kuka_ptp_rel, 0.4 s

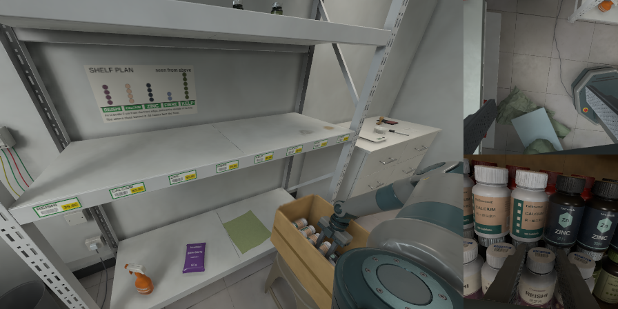R joints 78 97 -134 85 120 -37 -109, 228 -705 324, 6 20 -98, -96 27 0, 43. L joints -19 146 19 48 138 -115 -11, 503 549 1105, 0 0 -100, 0 -100 0, 128. Torso joints 603. Base. Head -40 28. Camera 123 -60 1107, 68 -57 -46, -64 -77 0

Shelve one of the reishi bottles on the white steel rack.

R: PTP_REL {A1 -0.16, A2 -0.11, A3 -0.07, A4 -0.12, A5 0.35, A6 0.12, A7 -0.27}
